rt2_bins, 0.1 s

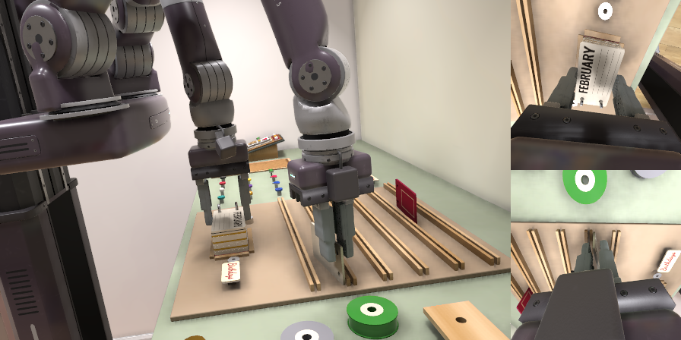R 394 -357 57, 0 -1 -100, -99 -17 0, 14. L 254 -181 64, 0 0 -100, -100 2 0, 55. Base. Camera 275 -832 292, 5 97 -23, 99 -9 -12

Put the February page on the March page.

0 128 128 128 128 128 128 254 128 128 128 128 128 128 65 128 128 128
